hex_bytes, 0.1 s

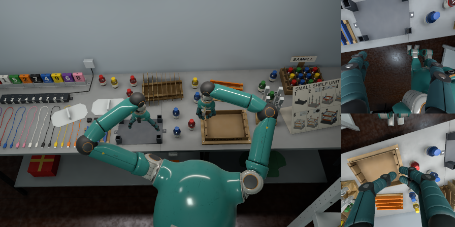R 119 1336 896, 0 100 0, -98 0 21, 5, tips 0 -12 144, 12 9 146, -12 9 146. L -207 1303 818, 0 100 0, 98 0 -21, 126, tips 0 75 145, 12 -74 147, -12 -74 147. Base. Camera 1551, -4 82 57, 100 5 0

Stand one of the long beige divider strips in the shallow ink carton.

800800800800800800F308007B982980084981C80084981C80080080080080080000080080080080080080080080080082D8D47F7
